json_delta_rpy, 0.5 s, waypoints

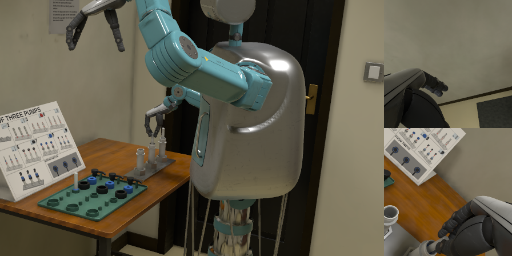R 240 -581 158, 2 1 -100, 87 -49 2, 4, tips 15 38 125, 22 58 126, 4 56 125. L 433 224 605, 0 0 -100, -100 0 0, 96, tips 15 12 123, 21 -106 124, 4 -106 125. Base. Camera 357 1535 761, -13 -96 -26, -99 11 7

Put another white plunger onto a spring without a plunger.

{"right": {"position": {"x": 0.0, "y": 0.0, "z": -0.9}, "grip": 0.20, "thumb": {"thumb_x": -0.1, "thumb_y": -8.0, "thumb_z": -0.5}, "index": {"index_x": -1.1, "index_y": 6.5, "index_z": -1.0}, "middle": {"middle_x": 0.0, "middle_y": 7.3, "middle_z": 0.0}}, "left": {"position": {"x": 0.8, "y": -0.5, "z": -0.7}, "rotation": {"roll": 0.1, "pitch": -0.1, "yaw": 0.0}}, "base": {"forward": -0.5, "left": -0.3, "turn_left": 0.0}}
